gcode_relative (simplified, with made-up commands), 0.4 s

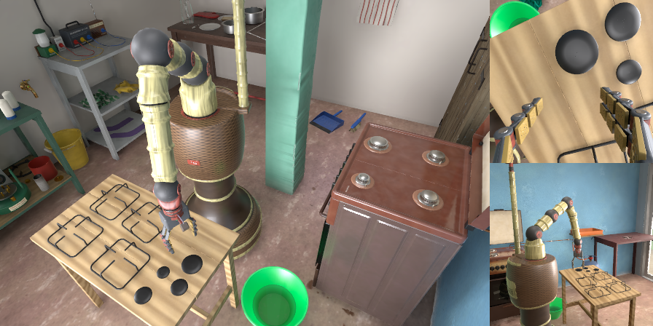R 574 91 702, 0 -1 -100, 79 -61 1, 92. Base. Camera 1149 521 1658, -72 -21 -66, -24 97 -4

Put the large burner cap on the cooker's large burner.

G91 G1 X26.6 Y24.2 Z0.6 A0.0 B0.1 C-4.6 S92.0
